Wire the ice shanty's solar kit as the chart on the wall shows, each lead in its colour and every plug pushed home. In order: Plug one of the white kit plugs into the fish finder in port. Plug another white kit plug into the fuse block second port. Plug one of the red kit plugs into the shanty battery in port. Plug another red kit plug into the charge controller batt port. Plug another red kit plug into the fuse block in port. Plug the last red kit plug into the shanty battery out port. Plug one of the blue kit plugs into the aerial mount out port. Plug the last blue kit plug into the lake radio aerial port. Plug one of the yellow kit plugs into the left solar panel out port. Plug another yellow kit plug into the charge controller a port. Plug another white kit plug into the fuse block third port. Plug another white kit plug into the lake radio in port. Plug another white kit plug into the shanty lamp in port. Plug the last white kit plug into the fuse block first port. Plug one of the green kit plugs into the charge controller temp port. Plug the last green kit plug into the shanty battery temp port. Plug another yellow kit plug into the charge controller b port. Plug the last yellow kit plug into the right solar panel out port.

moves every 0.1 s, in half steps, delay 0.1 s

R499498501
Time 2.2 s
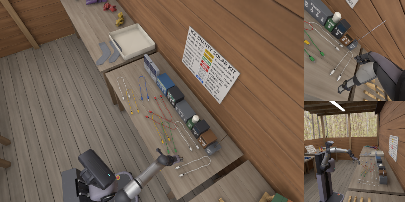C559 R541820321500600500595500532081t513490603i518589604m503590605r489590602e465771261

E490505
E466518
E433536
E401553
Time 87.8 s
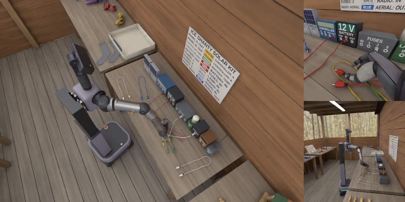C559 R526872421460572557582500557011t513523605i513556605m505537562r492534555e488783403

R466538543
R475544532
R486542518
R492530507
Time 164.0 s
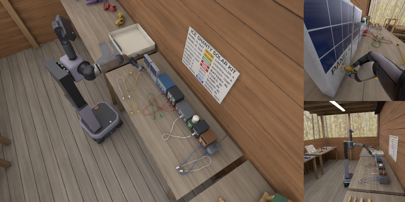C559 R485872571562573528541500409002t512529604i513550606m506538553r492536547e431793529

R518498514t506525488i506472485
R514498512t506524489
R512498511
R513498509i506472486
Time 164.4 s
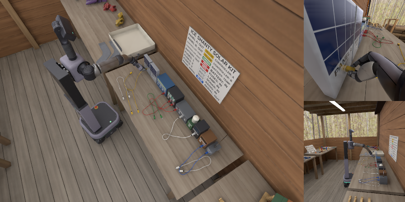C559 R486872572562573528541500409001t510531603i513551606m506538553r492536547e430794529

hold
hold
Rt509523490
R511500508
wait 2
R507500504
R500498500
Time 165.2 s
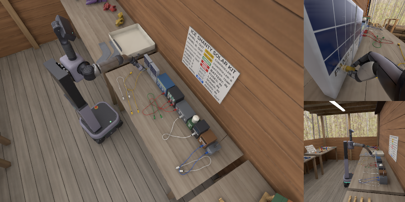C559 R486872572562573528541500409001t511531603i513551606m506538553r492536547e430794529

R496498498
R493498496t506518493i504478491
Rt502507498i501492498
R495498497t499500500i500501500
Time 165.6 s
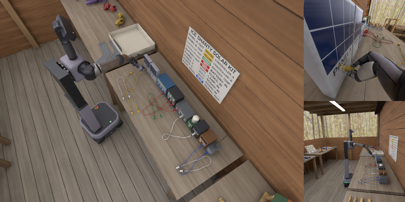C559 R486872571562573528541500409002t512530604i513550606m506538553r492536547e431792528

Rt499498500i500502500
R496498498t499497499i499503499
Rt499497499i499504499
Rt500495500i499505499m500499504r500499504
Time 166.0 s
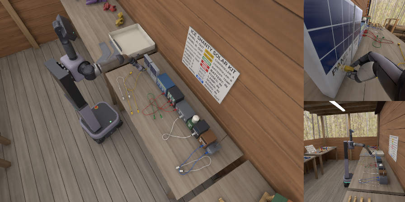C559 R485872571562573528541500409006t511527604i513553606m506538553r492536547e431792528

Rt501496501i500503500r500498505
Rm500499507r500498506
Rr500499504
Rm500501503r500500503
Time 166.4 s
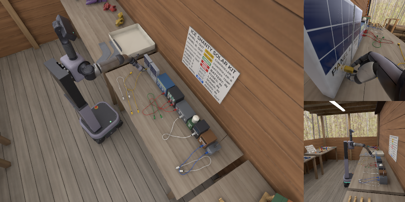C559 R485872571562573528541500409012t512522604i513557605m506536558r492534553e431792528

Rm500500502r500500502
R496492498t501498500i500501500m500500502
R486474492
R470454484500498500500
R440446472500490500500t500499500
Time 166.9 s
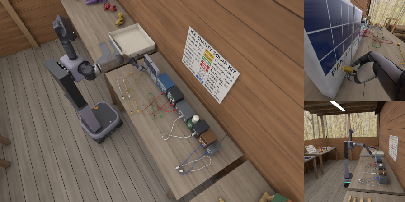C559 R485871571562573528541500409014t513521604i513558605m506536562r492534555e432790528

R412448462500478500500
R383466451501464498500
R364484445501454498500e512436473
R350498440500448500500e504454484
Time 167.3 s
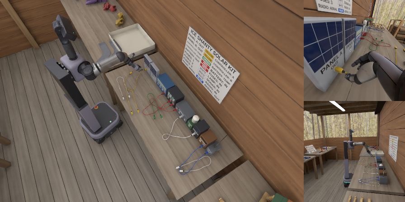C559 R471863565559572536553500415015t513520604i513558605m506536562r492534555e436775522

R348504441500446500500e497474496
R356514448500450500500e492496511
R373526457500456500500
R415542482500468500500
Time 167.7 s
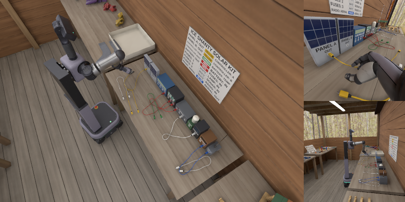C559 R447864557546572552575500434015t513520604i513558605m506536562r492534555e435773523

R455550503
R484540514500490500500
hold
hold
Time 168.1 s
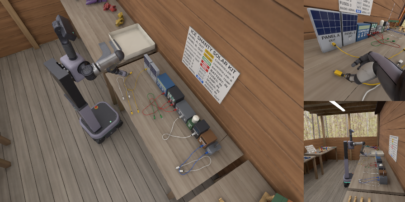C559 R439871556540572556582499442015t513520604i513558605m506536562r492534555e433778526

hold
hold
hold
hold
R509510514
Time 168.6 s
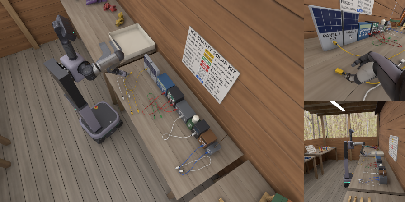C559 R439872557540572557582500443015t513520604i513558605m506536562r492534555e433779527

R518522526502500501500
R526536536
R527542539
R522542535
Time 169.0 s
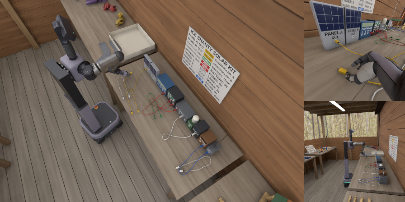C559 R443877562540572557582500443015t513520604i513558605m506536562r492534555e432782528

R516538525t500504500i500496500
R509526514t500505500i500495500
Rt500505500i500495500
R499504502t500504500i501495500
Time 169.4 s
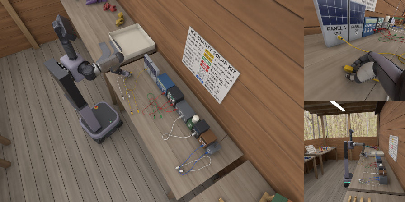C559 R445882565540572557582500443008t513524604i513554605m506536562r492534555e431787529

Rt500504500i501495500
Rt499504500i500494500
Rt499505500i500494500
Rt500506498i501494498
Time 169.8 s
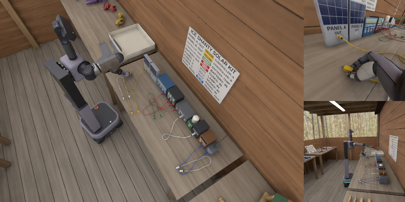C559 R445882565540572557582500443005t513526605i513551606m506536562r492534555e431787529

Rt501516494i503484493m500500498r500500498
Rt502526488i505475487m500500497
R500494500t501520492i503481491r500500497
R500470500500502500500t500512496i501489496m500500497
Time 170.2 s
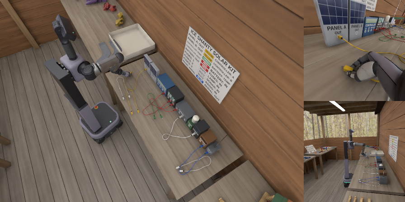C559 R445882565539572557582500443002t514528604i514549605m506536560r492534553e431787529

R505440496r500500498
R526418477500506500500i501488495m500500497r500500498
R551412452500512500500r500500498
R583428422500520500500
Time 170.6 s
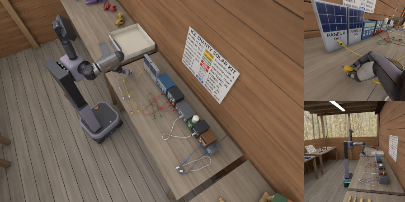C559 R447873563540572557581501441002t513528604i513549605m506536557r492534551e433781527

R605452402500524500500m500500498r500500498
R618474389500528500500
R626486384500530500500
R627494382500532500500t502512496m500501498r500501499
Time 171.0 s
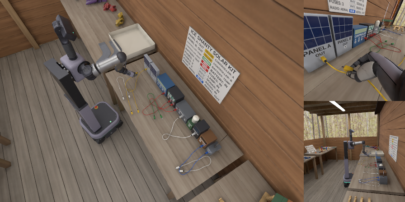C559 R467865545548572550571501430002t513528604i513549605m506536555r492534549e441769511

R627498382498532499500
R627506382498530499500
R625512385498528499500
R622524400500526500500t501513496i502487495r500501499
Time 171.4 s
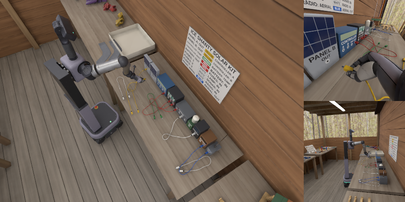C559 R485866528555572542560501420003t513528604i513549605m506538553r492535548e444768501

R616534424500522500500t501516494i503484493
R604534463t502518493i504482492
R587528499t502521491i504479490
R556516514t503524490i505477489
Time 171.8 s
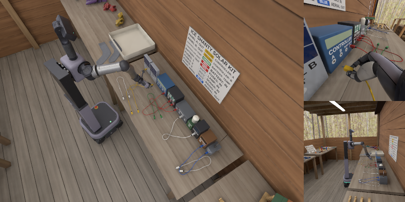C559 R504871517559572535551501414003t513528604i513549605m506538553r492536547e446774495

R529506513t503526488i505475487
hold
Rt502519493i504482492r499501500
Rt501511496i502489496
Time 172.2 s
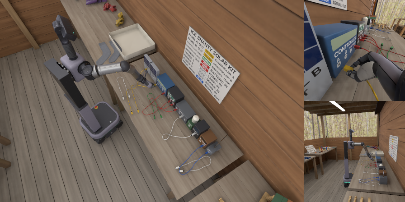C559 R510873519559572535550501414002t513529604i513549605m506538553r492536547e446778497

hold
hold
hold
hold
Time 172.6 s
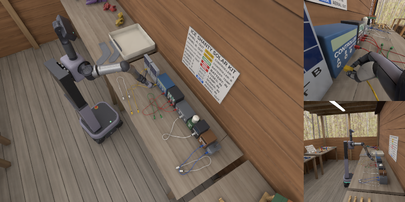C559 R510873519560572535550501414003t513528604i514549605m506538553r491537547e446778497

R499496502500506500500
R502494505500510500500
R503494506500510500500
R505496507
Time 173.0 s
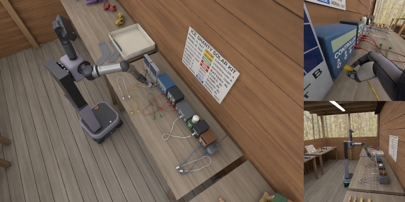C559 R510872519561572533548501412003t513528604i514549605m506538553r491537547e446778498

R508496506
R508498506
R508498506
R509498509
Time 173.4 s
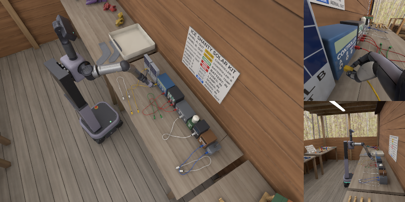C559 R512872520561572532546501411003t513528604i514549605m506537553r491537547e446779499

R509498509
R510496510
R514496512t501514495i502485494
R515496515t502517494i503483493
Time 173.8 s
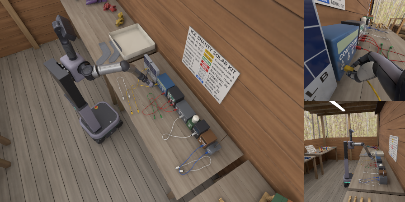C559 R513872521561572532546501411003t512528604i513550605m506537553r491537547e446780500

R515498515t504519493i504480491
R516498517t505521491i504478489
R514498516t506523490i504475487
R515498515t506525489i505474487
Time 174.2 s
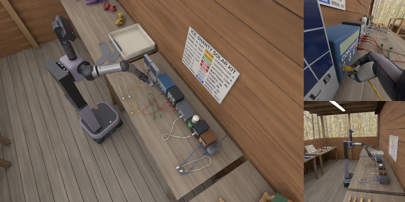C559 R514872522561573532545500411002t511529603i513550605m506537553r491537547e446781500

Rt506524489
hold
R510498512
hold
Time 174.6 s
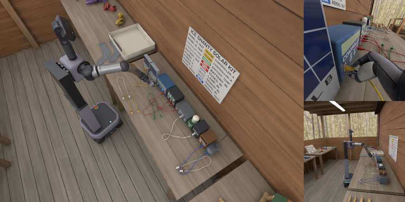C559 R515872522561573532545501411001t510530603i513550605m506537553r491537547e446781501

hold
R503498506
R498498504t508523490i505474487
R496498500
R492498498t506518493i504479491
Rt501506498i501493498
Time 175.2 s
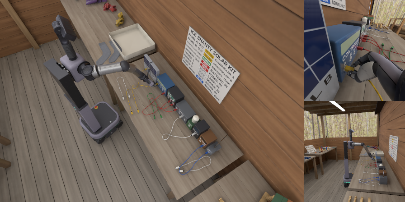C559 R514872521561572532546501411002t512530603i513550605m506537553r491537547e446781500

Rt499500500i500501500
Rt499498500i500502500
Rt499497500i500503500
Rt499496500i500503500
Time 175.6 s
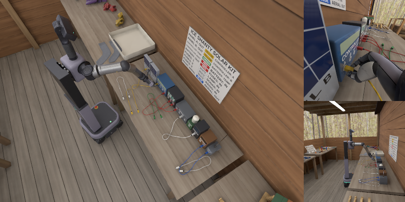C559 R514872521561572532546501411005t511528604i513553606m506537553r491537547e446780500

Rt500496500i500504499m500501503r500499503
Rt501496501i500502500m500499503r501498505
Rm500500505r501498505
Rm499500505r500498505
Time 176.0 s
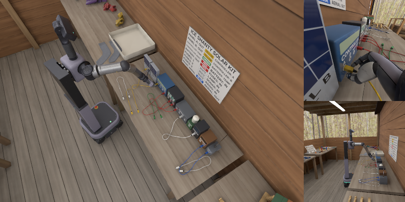C559 R514872521561572532546501411011t511524604i513556605m506538555r491535550e446780500

Rr500499504
Rt501500500
Rm500500502
hold
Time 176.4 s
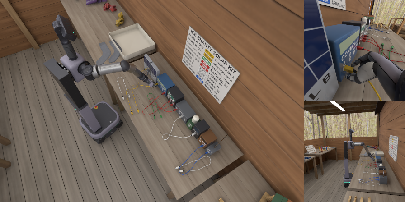C559 R514872521561572532546501411012t512522605i513557606m505537561r492534555e446780500

R496492500t500498500i499502500
R483472493500502500500t500498500m500500501
R464450487500504500500
R429440494500516500500
R392446506498530499500m500499501
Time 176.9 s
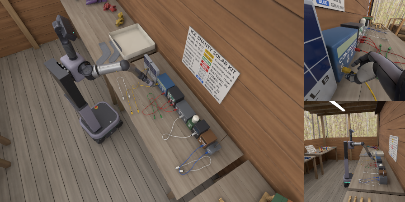C559 R509866520562572531544501410015t512520605i512558606m505537562r492534555e446774497

R361462527498546499500
R340480541498560499500
R329490552500570500500
R323498555499576502500
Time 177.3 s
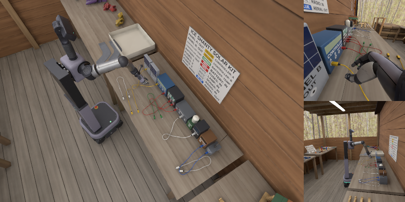C559 R487862525569572512516501401015t512520605i512558606m505536563r492534555e443770505

R320498556499582502500
R319500558497586501500
R319500558496588503500
R321502559498588504500
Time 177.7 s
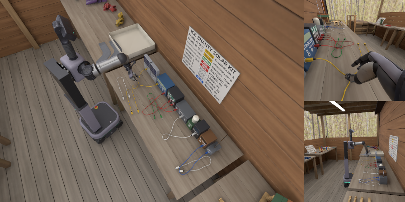C559 R459862532567572481471501404015t512520605i512558606m505536563r492534555e438776518

R322500557499588502500
R324500558499586502500
R325500556499584502500
R328500555499578502500
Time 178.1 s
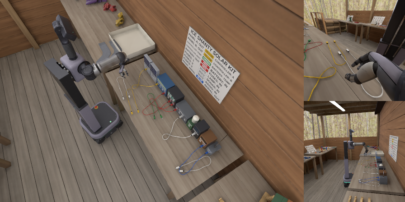C559 R435862540553572456435501424015t512520605i512558606m505536563r492534555e434781525

R334500552499570502500
R346500547499560502500
R368502538499548502500
R393506531499536502500
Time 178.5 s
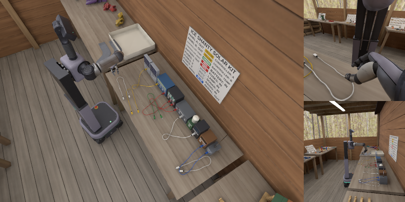C559 R409862547533572439412500452015t512520605i512558606m505536563r492534555e430787531

R430506521499524502500
R462504511
hold
hold
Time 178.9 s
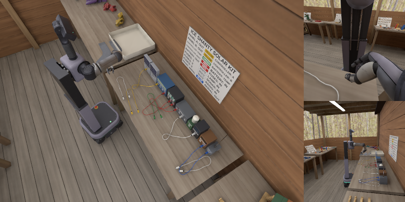C559 R398863550525572435407500464015t512520605i512558606m505536563r492534555e427789533

hold
hold
B499497500
B497489500
B494478500
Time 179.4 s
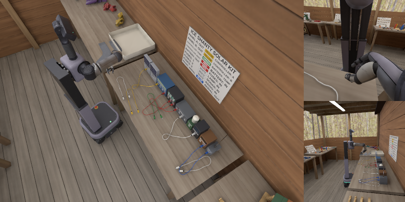C559 R398863550524572435406499465015t512520605i512558606m505536563r492534555e428790532

B490466500
B487456500
B485448500
B483443500
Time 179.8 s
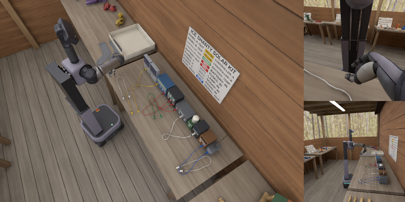C559 R405863538524572435407499464015t512520605i512558606m505536563r492534555e434790521

B482439500
B482438500
B483440500
B484444500
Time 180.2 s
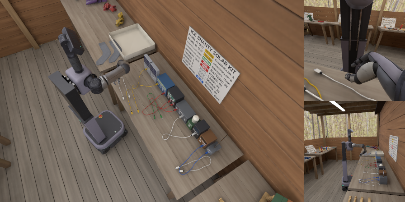C559 R418863514524572435406499465015t512520605i512558606m505536563r492534555e447790497

B485450500
B487458500
B491468500
B494480500
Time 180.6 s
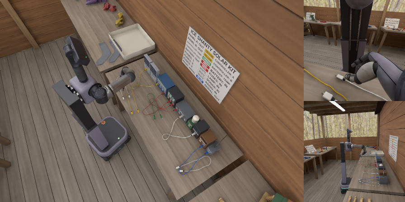C559 R431863492524572435406499465015t512520605i512558606m505536563r492534555e460790475

B498491500
hold
hold
hold
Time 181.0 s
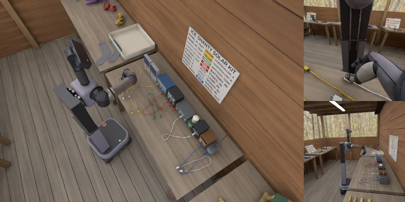C559 R433863489524572435406499465015t512520605i512558606m505536563r492534555e461790473

hold
hold
hold
hold
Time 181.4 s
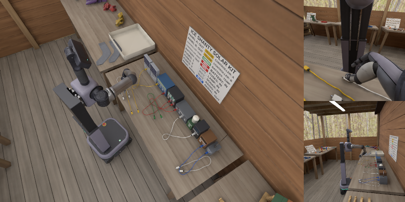C559 R433863489524572435407499465015t512520605i512558606m505536563r492534555e462790473

R488518514
R480538528501502498500
R474550536
R474548536
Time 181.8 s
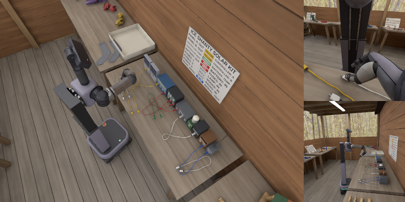C559 R432865491524572435406500465015t512520605i512558606m505536563r492534555e460792474

R481532524500502500500
R489518512
R495506504
hold
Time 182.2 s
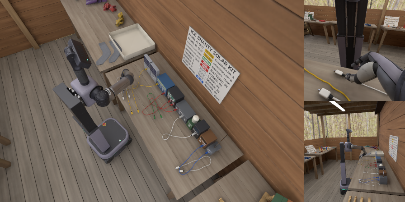C559 R429871496524572435406500466015t512520605i512558606m505536563r492534555e454798478

hold
hold
hold
R506510485
R512522470
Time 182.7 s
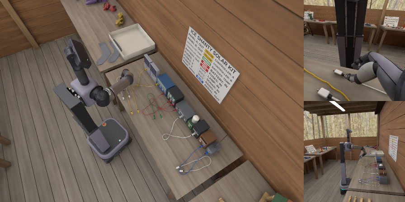C559 R428872496523572435406500466015t512520605i512558606m505536563r492534555e453798478

R518534458501498498500
R517540455
R515542460
R509538471t500505500i500494500
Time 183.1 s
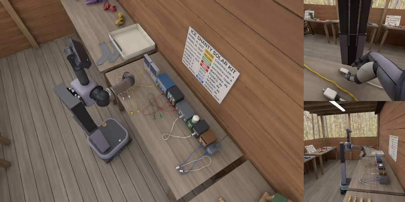C559 R431877490524572435406500465015t512520605i512558606m505536563r492534555e456799475

R505528482t500506500
Ri501493500
Rt500505500i501493500
Rt500505500i501493500
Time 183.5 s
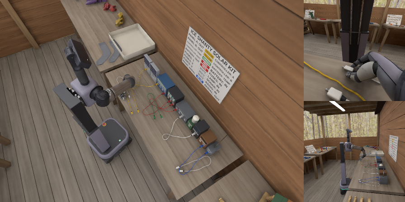C559 R432882487524572435406500465005t513526605i513551606m505536562r492534555e457802474

Rt500505500
Rt501510497i502489496m500500499r500500499
Rt502520492i504479490m500500497r500500498
R500496500t502528486i505472484r500500497
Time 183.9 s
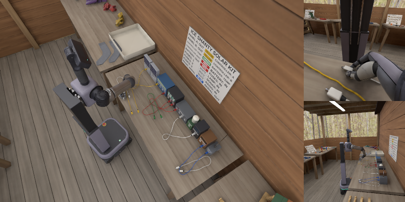C559 R432882487525572435406501465003t514527605i514549606m505536562r492534555e457802474

R499468502500494500500i505474486m500500497
R498436504500484500500t502526489i505476488m500500497r500500498
R496402507498458499500t502518494i503483493r500500498
R497384510498430499500t502516495i502485494m500500497r500500498
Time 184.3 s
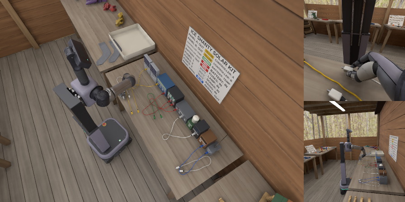C559 R432874487530572438410500457002t512527604i513548606m505537558r492534552e458796474

R499378515498408499500t502519494i503482493r500500498
R501378519496398498500t503522492i504480491m500500497r500500498
R505382521497394496500t503524490i504477489r500501498
R506386523497394496500t504526488i502474486m500500498r500501498e445390527
